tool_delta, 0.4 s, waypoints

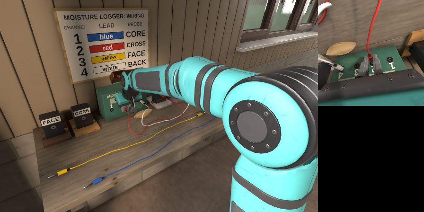R -158 471 761, -28 86 42, -83 0 -56, 12. Camera 540, 1 51 86, 100 -2 0

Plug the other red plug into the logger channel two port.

R481499512500500500488
